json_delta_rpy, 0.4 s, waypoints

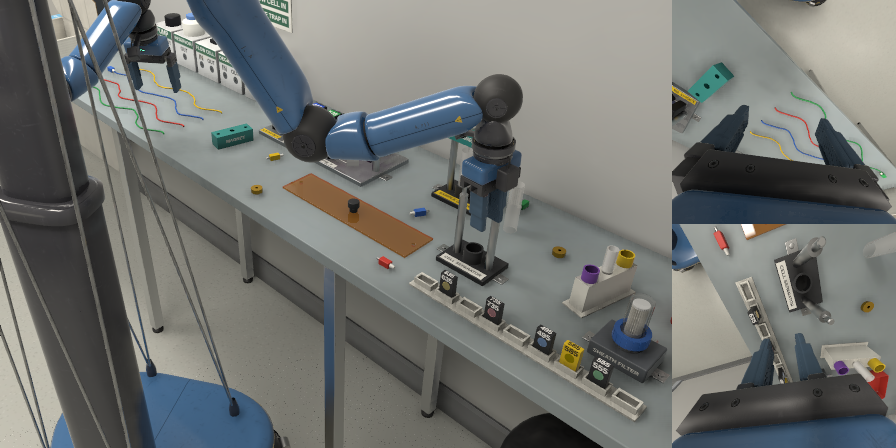R 80 -717 166, 1 -5 -100, 78 -62 4, 32. L 504 118 152, 15 -4 -99, 0 100 -4, 94. Base. Camera -942 -699 824, 80 20 -56, 24 -97 0

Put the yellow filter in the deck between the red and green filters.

{"right": {"position": {"x": -70.8, "y": -66.1, "z": 1.6}, "rotation": {"roll": 2.8, "pitch": 0.6, "yaw": 7.5}}, "left": {"position": {"x": 0.2, "y": -0.4, "z": 0.0}, "rotation": {"roll": 0.1, "pitch": 0.0, "yaw": 0.0}}}
